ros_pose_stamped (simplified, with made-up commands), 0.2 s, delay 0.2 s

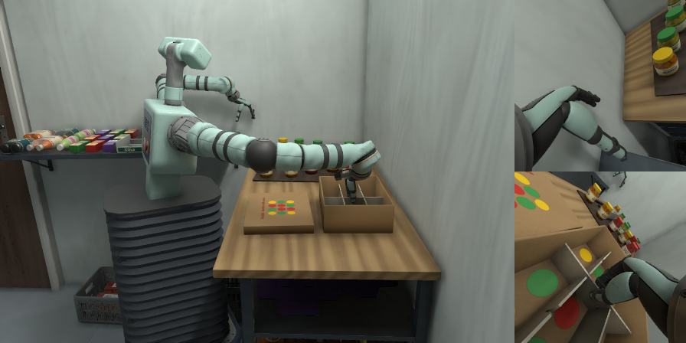R 514 -472 55, 8 2 -100, 32 95 5, 0, tips 13 34 105, 17 46 105, 4 45 106. L 475 433 172, 0 0 -100, -97 -25 0, 81, tips 13 10 103, 18 -89 104, 3 -90 105. Base. Camera -169 -1490 546, 32 89 -31, 93 -35 -4
right_pose: {position: {x: 0.5136, y: -0.4723, z: 0.0550}, orientation: {x: 0.161, y: 0.986, z: 0.017, w: 0.039}}
right_gripper: {position: 0.0000}
right_thumb: {thumb_x: 0.0128, thumb_y: 0.0339, thumb_z: 0.1047}
right_index: {index_x: 0.0172, index_y: 0.0462, index_z: 0.1053}
right_middle: {middle_x: 0.0038, middle_y: 0.0447, middle_z: 0.1060}
left_pose: {position: {x: 0.4754, y: 0.4335, z: 0.1725}, orientation: {x: -0.791, y: 0.611, z: 0.000, w: 0.001}}
left_gripper: {position: 0.0806}
left_thumb: {thumb_x: 0.0127, thumb_y: 0.0103, thumb_z: 0.1033}
left_index: {index_x: 0.0178, index_y: -0.0890, index_z: 0.1043}
left_middle: {middle_x: 0.0035, middle_y: -0.0895, middle_z: 0.1052}
base: {forward: 0.0000, left: 0.0000, turn_left: 0.000}

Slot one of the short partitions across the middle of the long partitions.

right_pose: {position: {x: 0.5129, y: -0.4730, z: 0.0531}, orientation: {x: 0.161, y: 0.986, z: 0.016, w: 0.039}}
right_thumb: {thumb_x: 0.0127, thumb_y: 0.0384, thumb_z: 0.1032}
right_index: {index_x: 0.0174, index_y: 0.0424, index_z: 0.1041}
right_middle: {middle_x: 0.0038, middle_y: 0.0426, middle_z: 0.1050}
left_pose: {position: {x: 0.4748, y: 0.4336, z: 0.1723}, orientation: {x: -0.791, y: 0.611, z: 0.000, w: 0.000}}
base: {forward: 0.0001, left: 0.0000, turn_left: 0.000}
